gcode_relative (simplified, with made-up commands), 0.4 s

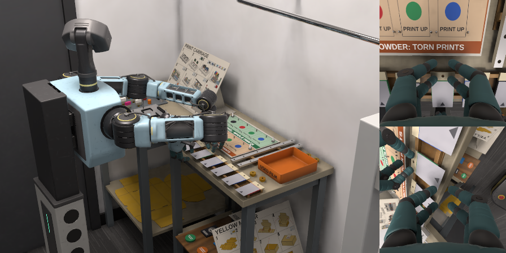R 424 -37 21, 54 20 -82, -77 -29 -57, 19, tips 19 -18 131, 19 18 131, -19 18 131, -19 -18 131. L 552 -64 24, 17 -1 -99, -7 -100 0, 19, tips 19 18 131, 19 -18 131, -19 -18 131, -19 18 131. Base. Camera -569 -1525 1018, 51 74 -44, 82 -57 -2

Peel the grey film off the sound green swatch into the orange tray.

T1 G91 G1 X11.4 Y2.7 Z-5.7
T2 G91 G1 X0.0 Y0.0 Z0.0 A0.0 B0.0 C0.0 S19.0
